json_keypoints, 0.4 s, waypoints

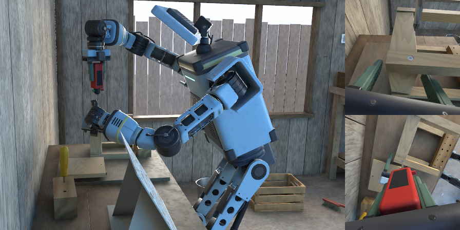R 561 -22 1177, -1 -1 -100, -87 -50 1, 42. L 570 -18 943, -2 -87 -49, -98 11 -16, 74. Base. Camera 626 1808 1405, -21 -96 -21, -98 21 2
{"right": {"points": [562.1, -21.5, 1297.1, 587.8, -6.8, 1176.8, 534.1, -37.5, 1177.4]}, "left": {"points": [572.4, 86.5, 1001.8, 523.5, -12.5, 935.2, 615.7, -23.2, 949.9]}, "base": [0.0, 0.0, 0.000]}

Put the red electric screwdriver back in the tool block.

{"right": {"points": [562.0, -21.4, 1297.1, 582.3, -9.5, 1176.8, 539.3, -34.1, 1177.4]}, "left": {"points": [573.1, 136.5, 1029.1, 524.1, 37.5, 962.8, 616.3, 26.7, 977.3]}, "base": [-0.1, 0.0, 0.000]}
